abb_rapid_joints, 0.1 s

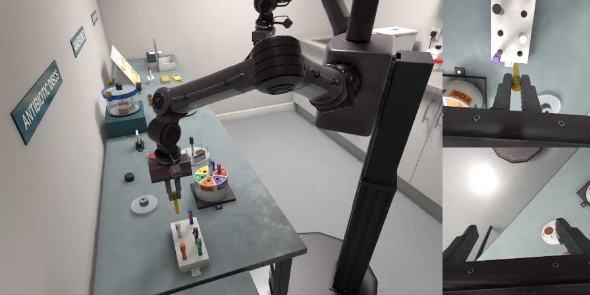R joints 147 19 -104 105 -84 53 171, 373 -38 394, 0 0 -100, 0 100 0, 110. L joints -23 121 -1 92 -61 26 61, 425 529 151, 0 1 -100, 71 71 1, 12. Torso joints 789. Base. Camera -9 1006 695, 42 -74 -53, -88 -47 -4
T_ROB_R: MoveAbsJ [147.2,19.4,-103.9,104.6,-83.8,53.3,171.3], vmax, fine, tool0;
T_ROB_R: g_MoveTo 110.0;
T_ROB_L: MoveAbsJ [-23.5,120.9,-1.0,92.3,-60.9,26.4,60.8], vmax, fine, tool0;
T_ROB_L: g_MoveTo 12.3;
Set_torso [789.5];
Set_base [0.0,0.0,0.0];

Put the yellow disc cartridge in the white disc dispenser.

T_ROB_R: MoveAbsJ [147.1,19.4,-104.0,104.5,-83.8,53.2,171.3], vmax, fine, tool0;
T_ROB_L: MoveAbsJ [-23.7,122.9,4.2,98.6,-62.6,25.8,68.3], vmax, fine, tool0;
T_ROB_L: g_MoveTo 0.3;
